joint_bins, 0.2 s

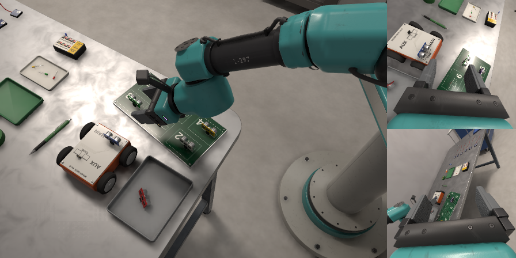R joints 24 15 135 151 50 29, 548 -321 280, 98 6 -20, -7 -83 -56, 94. L joints -17 54 83 53 -10 110, 792 2 134, 76 -30 -58, -36 -93 2, 60. Camera 706 459 783, -3 -51 -86, -100 6 0

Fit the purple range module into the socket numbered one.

128 128 128 128 128 128 255 122 132 120 128 148 115 163
